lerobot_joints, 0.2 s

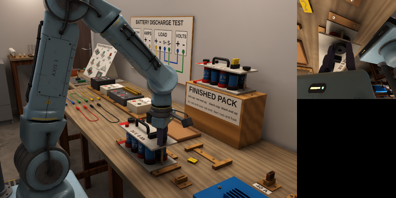R joints -6 9 -15 129 -10 49 -148, 402 -44 103, 0 0 -100, -84 -55 0, 28. Torso joints 451. Camera -21 -648 467, 51 81 -29, 85 -53 0
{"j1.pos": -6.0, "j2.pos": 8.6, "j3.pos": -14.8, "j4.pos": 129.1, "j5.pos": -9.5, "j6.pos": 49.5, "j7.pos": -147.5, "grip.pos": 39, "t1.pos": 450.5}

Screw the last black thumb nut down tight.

{"j1.pos": -5.1, "j2.pos": 8.8, "j3.pos": -13.7, "j4.pos": 128.7, "j5.pos": -9.7, "j6.pos": 49.6, "j7.pos": -153.8, "grip.pos": 31, "t1.pos": 450.6}
